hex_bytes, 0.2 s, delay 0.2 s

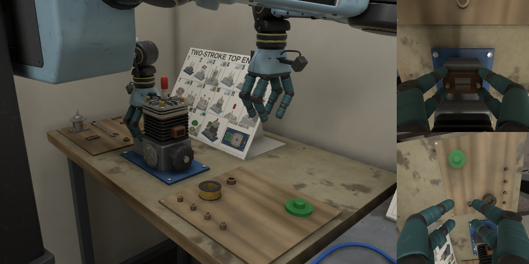R 144 217 722, -1 100 0, -84 0 -54, 26, tips 19 -20 130, 19 21 131, -19 21 131, -19 -21 131. L -147 347 955, 1 100 0, 77 0 64, 46, tips 19 31 131, 19 -31 131, -19 -32 131, -19 32 131. Base. Camera 412, 0 34 94, 100 0 0

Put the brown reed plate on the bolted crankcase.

800800800800800800C5E8008008008008008008008008008008008008008008008008008007FD80283E8018007C98038007CB802800832802800800800
